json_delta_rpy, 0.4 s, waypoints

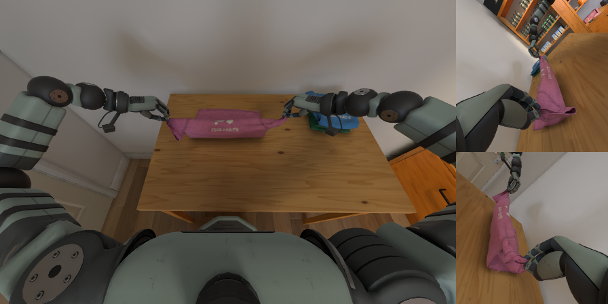R 506 -215 151, 21 28 -94, 55 76 35, 0, tips 12 39 102, 19 49 106, 3 43 103, -11 41 103. L 494 230 147, 10 -33 -94, -32 88 -35, 0, tips 12 -39 102, 18 -48 105, 4 -47 105, -10 -44 102. Base. Head 0 60. Camera 120 0 563, 50 0 -87, 0 -100 0

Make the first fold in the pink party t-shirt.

{"right": {"position": {"x": -88.5, "y": -1.4, "z": -91.6}, "rotation": {"roll": -4.4, "pitch": 3.2, "yaw": 5.1}, "thumb": {"thumb_x": 2.9, "thumb_y": 11.6, "thumb_z": -5.1}, "index": {"index_x": -1.9, "index_y": -12.7, "index_z": -5.3}, "middle": {"middle_x": 0.3, "middle_y": -1.1, "middle_z": -0.4}, "ring": {"ring_x": 0.0, "ring_y": 0.4, "ring_z": 0.0}}, "left": {"position": {"x": -91.4, "y": 0.4, "z": -91.5}, "rotation": {"roll": 5.3, "pitch": 2.1, "yaw": -13.2}, "thumb": {"thumb_x": 2.8, "thumb_y": -10.2, "thumb_z": -5.2}, "index": {"index_x": -1.4, "index_y": 9.8, "index_z": -4.1}, "middle": {"middle_x": 0.4, "middle_y": 3.3, "middle_z": -1.5}, "ring": {"ring_x": 0.0, "ring_y": -0.8, "ring_z": 0.0}}, "base": {"forward": 0.0, "left": -0.2, "turn_left": 0.0}}
